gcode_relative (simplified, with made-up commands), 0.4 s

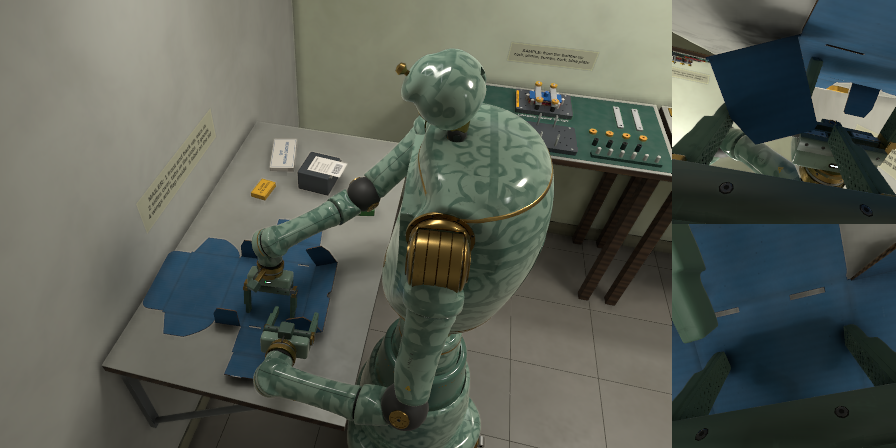R 421 90 17, -2 31 -95, 100 5 0, 110. L 337 129 78, 4 -97 -26, 100 4 0, 91. Base. Camera 86 824 1145, 15 -69 -71, -98 -22 1

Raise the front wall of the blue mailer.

T1 G91 G1 X0.0 Y0.0 Z0.0 A0.0 B0.0 C0.0 S110.0
T2 G91 G1 X34.7 Y1.9 Z8.1 A0.0 B0.0 C0.0 S89.7
